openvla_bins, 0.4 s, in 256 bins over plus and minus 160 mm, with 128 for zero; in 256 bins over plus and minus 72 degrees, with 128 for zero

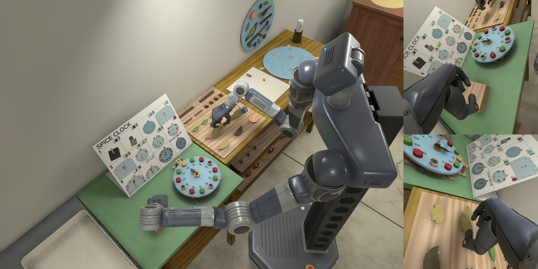R 97 -41 1609, 6 63 77, -94 29 -16, 12, tips 17 28 107, 17 66 107, 6 43 74, -10 40 66, -21 39 59. L -141 307 1234, 7 63 77, 6 77 -63, 9, tips 17 -30 106, 18 -64 108, 7 -44 74, -10 -40 66, -21 -39 60. Base. Camera 1296, -7 -63 -77

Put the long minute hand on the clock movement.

158 83 172 130 146 150 33 128 128 128 128 128 128 128 128 128 128 128 128 128 128 128 128 128 128 128 128 128 24 128 128 128 128 128 128 128 128 128 128 128 128 128 128 128 128 128 128
